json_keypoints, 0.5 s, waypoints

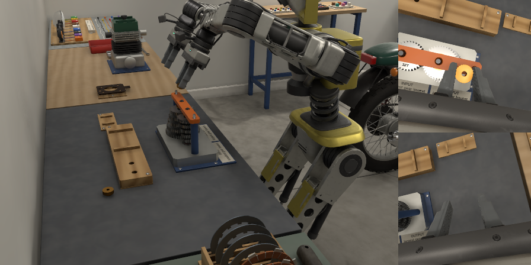R 422 -303 201, 50 1 -86, 2 -100 -1, 44. L 416 -88 191, 50 2 -86, 3 -100 0, 27. Base. Camera 710 1248 648, -23 -88 -42, -97 26 -1
{"right": {"points": [361.1, -304.8, 304.3, 421.0, -271.3, 200.9, 422.1, -334.9, 200.4]}, "left": {"points": [355.5, -91.0, 295.0, 416.6, -112.0, 191.2, 415.0, -64.9, 191.4]}, "base": [0.0, 0.0, 0.000]}

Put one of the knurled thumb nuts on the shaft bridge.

{"right": {"points": [361.2, -304.4, 303.9, 421.1, -270.9, 200.5, 422.2, -334.5, 200.0]}, "left": {"points": [346.4, -112.5, 289.9, 407.2, -129.7, 186.2, 406.1, -92.5, 186.0]}}
